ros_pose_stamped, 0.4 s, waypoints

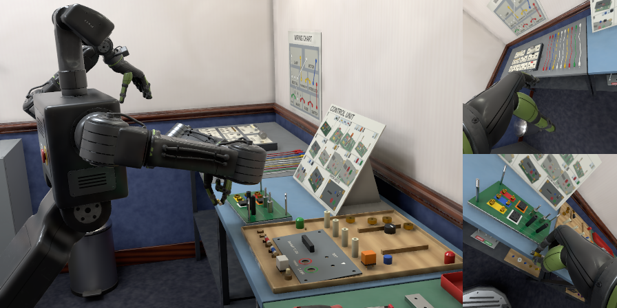R 386 -5 72, -1 -4 -100, 97 -26 0, 0, tips 15 34 124, 17 54 125, 6 45 63, -10 43 56, -22 41 51. L 300 501 321, -1 0 -100, -94 -35 1, 96, tips 15 12 123, 21 -106 124, 4 -106 125, -13 -107 122, -28 -104 102. Base. Camera -176 -1339 579, 40 88 -25, 90 -42 -5
right_pose: {position: {x: 0.3864, y: -0.0052, z: 0.0720}, orientation: {x: 0.792, y: 0.610, z: -0.017, w: 0.012}}
right_gripper: {position: 0.0003}
right_thumb: {thumb_x: 0.0149, thumb_y: 0.0340, thumb_z: 0.1245}
right_index: {index_x: 0.0172, index_y: 0.0540, index_z: 0.1255}
right_middle: {middle_x: 0.0062, middle_y: 0.0446, middle_z: 0.0629}
right_ring: {ring_x: -0.0103, ring_y: 0.0427, ring_z: 0.0558}
right_little: {little_x: -0.0218, little_y: 0.0414, little_z: 0.0510}
left_pose: {position: {x: 0.2995, y: 0.5012, z: 0.3211}, orientation: {x: 0.820, y: -0.572, z: -0.001, w: 0.002}}
left_gripper: {position: 0.0960}
left_thumb: {thumb_x: 0.0151, thumb_y: 0.0120, thumb_z: 0.1231}
left_index: {index_x: 0.0211, index_y: -0.1057, index_z: 0.1242}
left_middle: {middle_x: 0.0040, middle_y: -0.1062, middle_z: 0.1253}
left_ring: {ring_x: -0.0125, ring_y: -0.1069, ring_z: 0.1215}
left_little: {little_x: -0.0281, little_y: -0.1044, little_z: 0.1022}
base: {forward: 0.0000, left: 0.0000, turn_left: 0.000}

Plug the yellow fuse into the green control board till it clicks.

right_pose: {position: {x: 0.4407, y: 0.0731, z: 0.0710}, orientation: {x: 0.792, y: 0.610, z: -0.010, w: -0.001}}
right_gripper: {position: 0.0012}
right_thumb: {thumb_x: 0.0159, thumb_y: 0.0436, thumb_z: 0.1218}
right_index: {index_x: 0.0183, index_y: 0.0452, index_z: 0.1223}
right_middle: {middle_x: 0.0062, middle_y: 0.0441, middle_z: 0.0630}
right_ring: {ring_x: -0.0101, ring_y: 0.0423, ring_z: 0.0558}
right_little: {little_x: -0.0212, little_y: 0.0409, little_z: 0.0515}
left_pose: {position: {x: 0.2995, y: 0.5009, z: 0.3211}, orientation: {x: 0.820, y: -0.572, z: -0.001, w: 0.003}}
base: {forward: -0.0002, left: -0.0002, turn_left: 0.001}
